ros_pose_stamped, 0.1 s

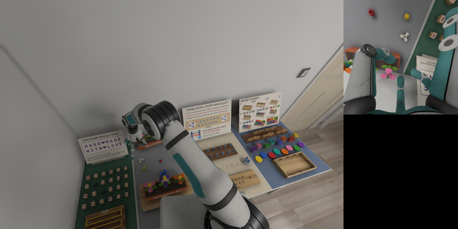R 561 394 163, 0 0 -100, 44 90 1, 47, tips 0 -32 132, 113 -37 129, 19 25 133, -19 26 133, -111 -36 131. Base. Camera 22 185 1009, 69 -4 -72, -5 -100 0
pose: {position: {x: 0.5607, y: 0.3939, z: 0.1631}, orientation: {x: 0.224, y: 0.974, z: 0.002, w: 0.002}}
gripper: {position: 0.0473}
thumb: {thumb_x: 0.0000, thumb_y: -0.0317, thumb_z: 0.1324}
index: {index_x: 0.1126, index_y: -0.0370, index_z: 0.1288}
middle: {middle_x: 0.0187, middle_y: 0.0253, middle_z: 0.1329}
ring: {ring_x: -0.0188, ring_y: 0.0255, ring_z: 0.1329}
little: {little_x: -0.1114, little_y: -0.0360, little_z: 0.1306}
base: {forward: 0.0000, left: 0.0000, turn_left: 0.000}

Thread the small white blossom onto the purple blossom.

pose: {position: {x: 0.5313, y: 0.3933, z: 0.1209}, orientation: {x: 0.279, y: 0.960, z: -0.003, w: -0.002}}
gripper: {position: 0.0474}
thumb: {thumb_x: 0.0000, thumb_y: -0.0318, thumb_z: 0.1324}
index: {index_x: 0.1126, index_y: -0.0370, index_z: 0.1287}
middle: {middle_x: 0.0193, middle_y: 0.0248, middle_z: 0.1329}
ring: {ring_x: -0.0194, ring_y: 0.0252, ring_z: 0.1329}
little: {little_x: -0.1134, little_y: -0.0370, little_z: 0.1286}
base: {forward: 0.0001, left: 0.0000, turn_left: 0.000}
